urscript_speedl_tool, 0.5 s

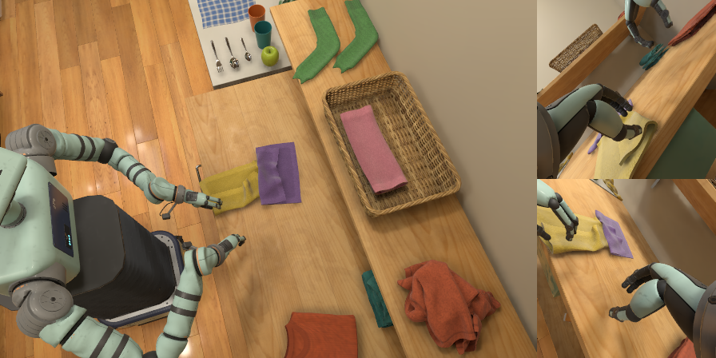R -161 1224 264, 2 100 3, 75 -3 66, 39, tips 13 13 105, 18 65 105, 3 65 105. L -237 1286 423, 54 84 -5, -84 54 7, 28, tips 13 -19 105, 18 -60 105, 3 -59 106. Base. Camera 2130, -3 93 38, 100 4 0

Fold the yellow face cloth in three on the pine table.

speedl(in_tool([0.000, 0.000, 0.000, 0.00, 0.00, 0.00]), a=5) # right
rq_move(130) # right
set_thumb([0.000, 0.000, 0.000]) # right
set_index([0.000, 0.000, 0.000]) # right
set_middle([0.000, 0.000, 0.000]) # right
speedl(in_tool([-0.068, 0.004, -0.006, -0.61, -0.05, -0.10]), a=5) # left
rq_move(167) # left
set_thumb([0.000, 0.000, 0.000]) # left
set_index([0.000, 0.000, 0.000]) # left
set_middle([0.000, 0.000, 0.000]) # left
set_base([0.000, 0.000, 0.000])
